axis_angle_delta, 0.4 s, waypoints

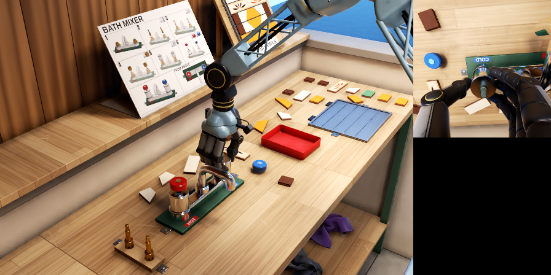R 756 -164 91, 0 0 -100, 14 99 0, 47, tips 0 -34 176, 30 23 176, 0 37 179, -30 23 176. Camera 110 794 820, 52 -70 -49, -81 -59 -2

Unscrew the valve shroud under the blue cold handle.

position: 0.1 0.2 0.1; rotation: 0.00 0.00 1.00 45.6; gripper: 3.3; thumb: 0.0 1.4 -0.4; index: 0.0 0.1 0.0; middle: 0.0 -1.5 -0.3; ring: 0.0 0.1 0.1
